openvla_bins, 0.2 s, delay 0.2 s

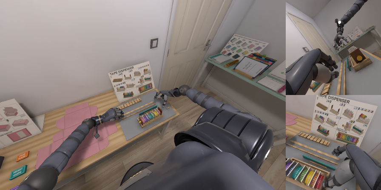R 132 53 771, -38 77 51, -50 -64 59, 85, tips 15 -4 124, 23 94 127, 7 97 125, -10 40 66, -22 39 60. L -160 161 719, 62 21 76, -61 73 30, 5, tips 15 -36 125, 21 -56 125, 4 -57 125, -13 -58 122, -28 -59 109. Base. Head -34 49. Camera 760, 0 -66 -75

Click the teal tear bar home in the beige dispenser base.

113 128 128 133 141 116 130 128 135 128 128 120 128 128 122 128 128 128 128 128 128 128 128 128 128 128 128 128 15 128 128 128 128 128 128 128 128 128 128 128 128 128 128 128 128 128 128 128 128
